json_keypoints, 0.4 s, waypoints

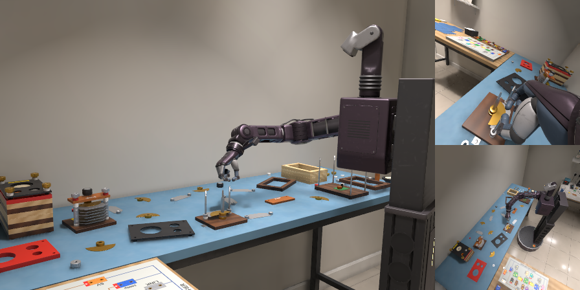R 440 191 123, -32 13 -94, 25 97 5, 4, tips 14 25 89, 16 45 90, 5 36 59, -8 34 53, -17 30 51. Base. Camera -372 1250 455, 63 -76 -15, -77 -64 1
{"arm": {"points": [478.3, 175.0, 235.6, 437.3, 179.6, 122.3, 443.2, 202.4, 123.6], "thumb": [14.3, 24.6, 89.3], "index": [15.9, 45.5, 89.6], "middle": [5.2, 36.2, 59.3], "ring": [-7.8, 33.6, 53.1], "little": [-16.6, 29.5, 50.5]}, "base": [0.0, 0.0, 0.000]}

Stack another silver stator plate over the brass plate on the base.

{"arm": {"points": [459.0, 129.5, 232.1, 416.5, 128.0, 118.4, 425.6, 163.1, 120.3], "thumb": [13.5, 18.7, 90.9], "index": [13.4, 59.8, 91.8], "middle": [5.2, 37.1, 62.4], "ring": [-7.8, 33.6, 54.8], "little": [-17.3, 31.2, 50.5]}, "base": [-0.2, -0.5, 0.000]}
